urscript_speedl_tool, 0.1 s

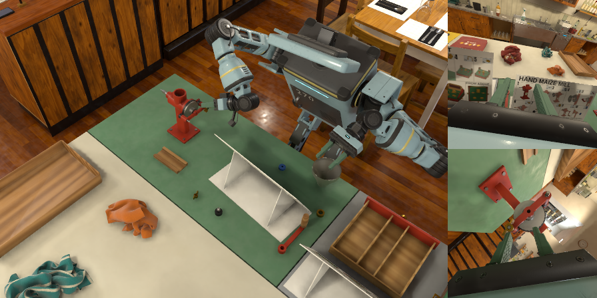R -70 1277 1330, -81 44 38, -58 -50 -64, 43. L 348 1137 909, -73 40 -55, -60 -1 80, 49. Base. Camera 1501, 0 76 65, 100 0 0

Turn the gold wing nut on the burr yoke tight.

speedl(in_tool([0.061, -0.033, 0.037, 0.00, 0.00, 0.00]), a=5) # right
rq_move(153) # right
speedl(in_tool([0.000, 0.000, 0.000, 0.00, 0.00, 0.00]), a=5) # left
rq_move(142) # left
set_base([0.000, 0.000, 0.00])
